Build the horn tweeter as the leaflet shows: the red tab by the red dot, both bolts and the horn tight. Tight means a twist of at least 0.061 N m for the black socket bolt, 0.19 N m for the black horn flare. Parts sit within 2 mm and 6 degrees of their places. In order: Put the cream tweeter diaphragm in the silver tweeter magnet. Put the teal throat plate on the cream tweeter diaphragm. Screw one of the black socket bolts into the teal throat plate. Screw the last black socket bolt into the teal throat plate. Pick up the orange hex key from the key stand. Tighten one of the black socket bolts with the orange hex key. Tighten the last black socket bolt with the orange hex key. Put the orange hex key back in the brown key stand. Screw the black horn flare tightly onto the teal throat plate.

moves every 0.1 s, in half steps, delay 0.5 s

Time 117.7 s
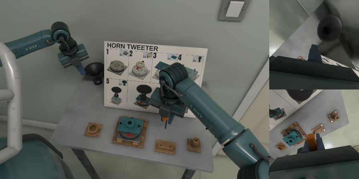C548 R522646340500600500590500457015e557603272 L432644410510599506582489556000e362601374

R514516495 L505516512502486500500
R504510498 L502510504502496500500
L500504502
hold
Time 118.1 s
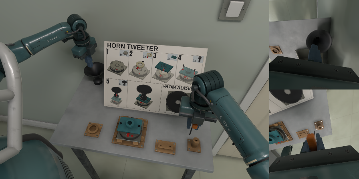C548 R542648334500600500597500477015e559603261 L437647424501600500538500593000e381600375

hold
R500504500
R500508500
R500516500
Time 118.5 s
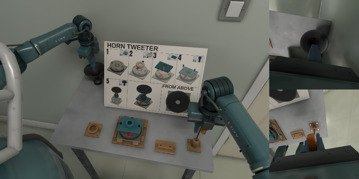C548 R545651333500600500598500481015e559603260 L438650426500600500528500596000e383601375

R500522500
R500530500
R500536500
R500542500
R500546500
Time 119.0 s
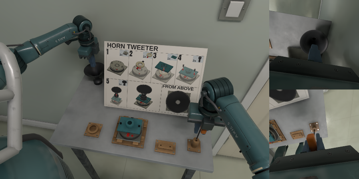C548 R545652333500600500598500481015e559604260 L438650426500600500528500596000e383601375

R500536500
R500522500
hold
R500502500
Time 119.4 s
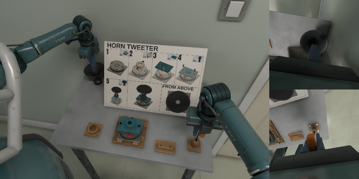C548 R545659333500600500598500481015e559606259 L438650426500600500528500596000e383601375

hold
hold
R500502500500498500515
hold
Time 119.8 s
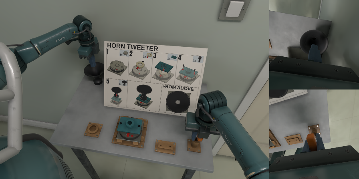C548 R545665333500600500598500481015e559608259 L438650426500600500528500596000e383601375

R500502500500500500500
hold
hold
hold
R500488500 L500514500
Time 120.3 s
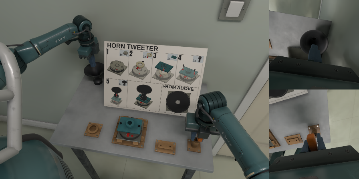C548 R545665333500600500598500482028e559608259 L438650426500600500528500596000e383601375

R500474500 L502530500
R500454500e502480502 L502548500
R500438500e502476502 L502560500
R496428498502500500500e502476498 L500564500
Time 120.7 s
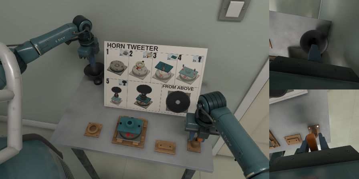C548 R545665333500600500598500482030e559608259 L438650426500600500528500596000e383601375

R491432493508500499500e503480488 L500558500
R477440486518498495500e505482464 L500540500
R466452477529498494500e505482438 L500522500
R456462472537498495500 L500506500
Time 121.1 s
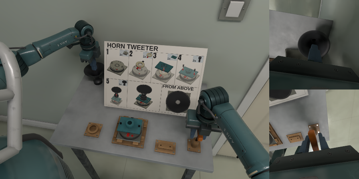C548 R545656333500600500598500481030e559604259 L438659426500600500528500596000e384604375

R452472472539498495500
R462482479532498497500 L500500500
R473488486522498498500
R487496493
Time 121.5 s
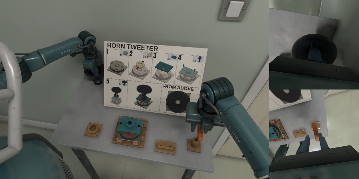C548 R541644331503599513598500482030e560600252 L439668426500600500528500596000e385609374

hold
R500500500500500500500
hold
L500500500500500500514
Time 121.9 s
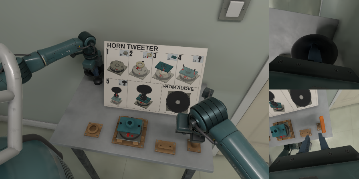C548 R533639326506593535599500483030e559599238 L438668426500600500528500596000e384609374

L500500500500496500512
L500500500500492500500
L500500500500490500500
L500500500500490500500
L500500500500490500500
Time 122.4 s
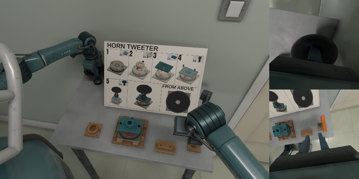C548 R532639326506593536599500484030e559599238 L439669426500600500528500596000e384609374

L500498500500492500500
L500488500
L500474500500498500500
L498454498
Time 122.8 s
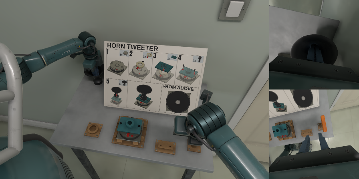C548 R532639326506593536599500484030e559599238 L438668426500600500523500597003e384609374

L497440490
L488438469500504500500
L478448446500508500500e436476503
L472460424498510500500
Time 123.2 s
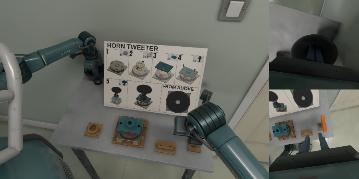C548 R532639326506593536599500484030e559599238 L438667426500600500518500598003e384608374

L475470408498512500500
L496478399498516500500
L520482399498518500500
L546484403498520500500
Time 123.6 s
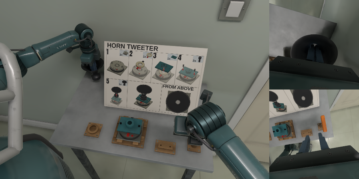C548 R532639326506593536599500484030e559599238 L437656422500600501520499598003e376603375

L564486407498520500500
L573486407498520500500
L576486406498520500500
L573484409500520500500
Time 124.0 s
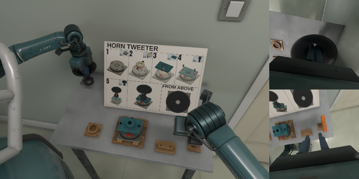C548 R532639326506593536599500484030e559598238 L434649403500600501529499596004e365602374

L573486409500520500500
L577488414500518500500
L583492418498516500500
L590496427498512500500
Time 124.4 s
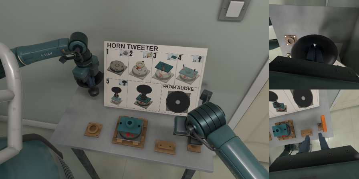C548 R532639326506593536599500484030e559598238 L446646384500600500542500591004e374602375

L589502437500508500500
L578508448500506498500
L559514461500506498500
L534518477
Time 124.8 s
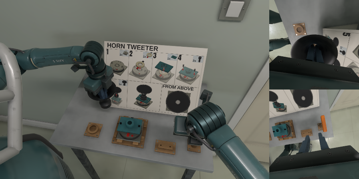C548 R532639326506593536599500484030e559598238 L462644365500600500554500584004e391600374

L515516489
L504510498
L502504500
hold
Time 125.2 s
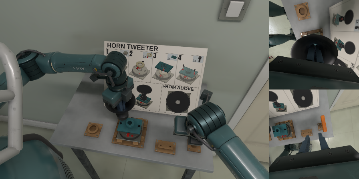C548 R532639326506593536599500484030e559598238 L479644352500600500559500580004e408600369

hold
hold
hold
hold
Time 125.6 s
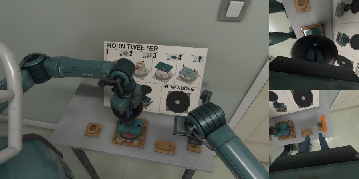C548 R532639326506593536599500484030e559598238 L482647350500600500560500580004e410602368

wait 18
L500502500500496500500
L500506502500488500500
L500508502500484500500
L500510502500484500500
L500510502500488500500
L500510500
L500508500
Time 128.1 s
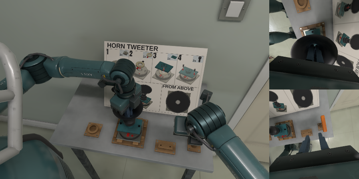C548 R532639326506593536599500484030e559598238 L482648350500600500559500581004e410602368

L500508500
L500508500
L500508500
L500508500
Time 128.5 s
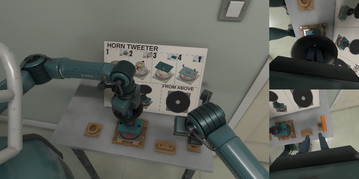C548 R532639326506593536599500484030e559598238 L482650351500600500550500586004e410603368

L498510500
L498512500
L500512500
L500508500
